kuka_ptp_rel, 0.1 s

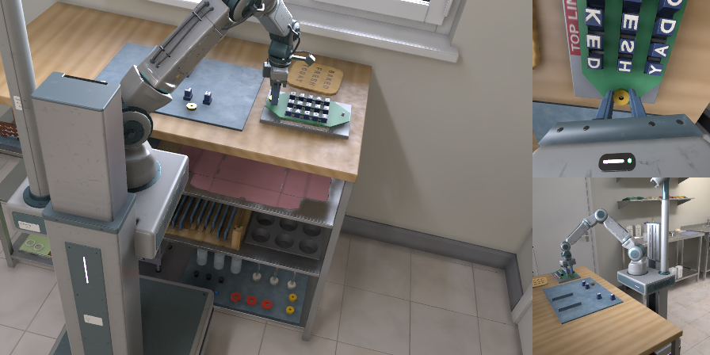R joints 56 40 30 97 -25 50 -117, 500 -303 49, 0 0 -100, -98 -20 0, 27. Torso joints 499. Base. Camera -948 -419 971, 76 5 -65, 17 -98 11

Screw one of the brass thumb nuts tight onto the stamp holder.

PTP_REL {A1 -1.92, A2 -0.53, A3 -2.73, A4 -0.02, A5 2.31, A6 -0.49, A7 9.48}
GRIP(0.0)
